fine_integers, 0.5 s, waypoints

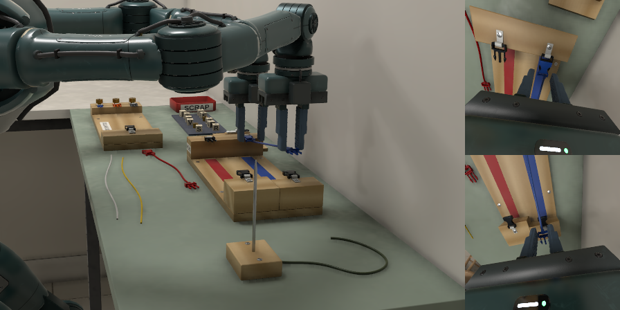R 548 -179 916, 1 0 -100, 100 -1 1, 21. L 553 63 871, 0 1 -100, 100 -1 0, 33. Base. Camera 120 -1278 1222, 27 92 -27, 96 -28 2
54836,-17886,91648,22289,22085,108,2087,55292,6314,87117,-22269,-22052,-103,3266,0,0,0

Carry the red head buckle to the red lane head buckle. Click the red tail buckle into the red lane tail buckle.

54850,-17330,91504,22353,22039,-21,40,55242,6296,87977,-22383,-21964,122,5216,-19,-36,-3
